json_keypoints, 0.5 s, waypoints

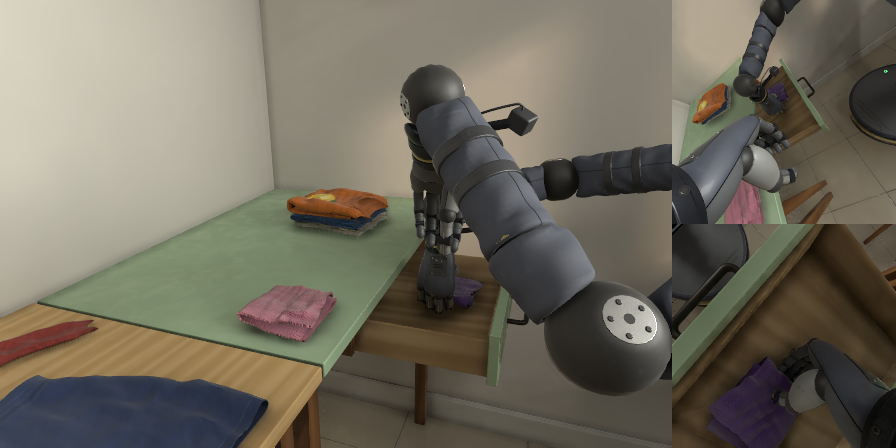R 571 -144 713, 3 -67 -74, -3 74 -67, 23, tips 15 27 125, 21 67 126, 4 65 124, -13 67 121, -27 69 109. L 520 172 952, -1 17 -99, -6 98 17, 30, tips 15 -24 125, 21 -69 125, 4 -69 125, -12 -70 121, -28 -71 110. Base. Camera 404 824 1201, 38 -87 -31, -92 -39 -4
{"right": {"points": [567.6, -64.4, 802.8, 572.1, -160.6, 727.9, 570.7, -128.3, 698.9], "thumb": [14.8, 27.3, 124.8], "index": [20.9, 66.6, 125.7], "middle": [4.4, 64.9, 124.0], "ring": [-12.9, 66.8, 121.3], "little": [-27.1, 68.6, 108.7]}, "left": {"points": [521.8, 152.2, 1070.6, 518.7, 197.0, 956.5, 521.8, 147.8, 948.1], "thumb": [15.0, -24.5, 124.7], "index": [21.3, -69.5, 125.5], "middle": [4.0, -69.4, 125.3], "ring": [-12.3, -70.1, 121.5], "little": [-27.7, -71.4, 109.5]}, "base": [0.0, 0.0, 0.000]}

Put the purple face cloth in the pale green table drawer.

{"right": {"points": [567.9, -49.3, 804.9, 572.2, -146.7, 731.2, 570.6, -112.0, 700.0], "thumb": [14.8, 27.6, 124.8], "index": [20.9, 66.9, 125.0], "middle": [3.4, 71.9, 127.0], "ring": [-12.8, 66.8, 121.3], "little": [-27.2, 68.1, 108.9]}, "left": {"points": [522.3, 152.2, 1070.3, 519.2, 197.0, 956.3, 522.3, 147.9, 947.8], "thumb": [15.1, -24.5, 124.7], "middle": [4.1, -68.9, 125.3], "ring": [-12.3, -70.1, 121.4], "little": [-27.8, -71.1, 109.5]}, "base": [0.2, 0.0, 0.000]}
